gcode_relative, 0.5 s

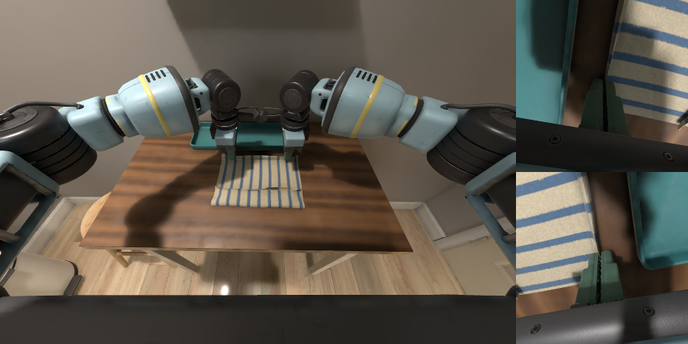R 589 -94 22, 0 -1 -100, 100 -2 0, 2. L 594 82 22, 0 0 -100, -100 2 0, 2. Base. Head 0 53. Camera 219 0 426, 60 0 -80, 0 -100 0

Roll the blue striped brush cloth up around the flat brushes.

T1 G91 G1 X-81.1 Y3.0 Z60.9 A0.0 B0.0 C0.0 S0.3
T2 G91 G1 X-81.1 Y1.2 Z60.4 A0.0 B-0.3 C0.0 S0.0
